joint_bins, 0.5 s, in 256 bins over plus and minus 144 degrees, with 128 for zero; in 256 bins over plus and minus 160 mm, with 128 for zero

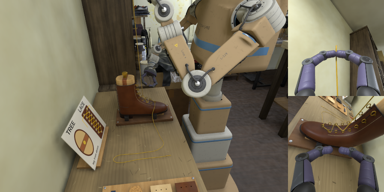R joints 28 46 -60 95 -28 9 90, 376 -112 150, 27 84 -47, 86 0 50, 12, tips 0 -15 131, 0 14 130. L joints 45 14 -30 123 15 -11 137, 438 130 790, 45 -31 84, -75 -64 16, 0, tips 0 7 131, 0 -7 132. Torso joints 668. Base. Camera 447 828 642, -4 -86 -51, -100 8 -5

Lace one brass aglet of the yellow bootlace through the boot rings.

128 128 128 128 128 128 128 25 128 128 128 128 128 128 115 149 135 132 124 137 126 0 128 131 130 128 123 133 128 128 128 128
